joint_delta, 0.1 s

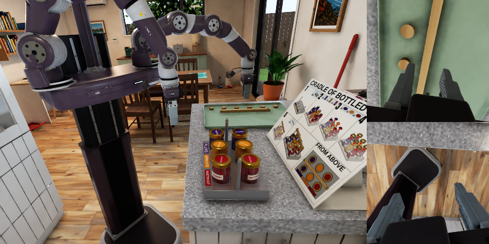R joints -53 22 46 84 0 28 -1, 285 114 173, -1 -1 -100, 81 -59 0, 80. L joints 64 68 16 46 0 49 -24, 301 675 112, 0 1 -100, 63 -77 0, 40. Torso joints 944. Base. Camera 812 -349 480, -64 63 -43, 72 69 -6

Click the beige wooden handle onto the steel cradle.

R500501500499499501501500 L499516496489500501501494 B500500500
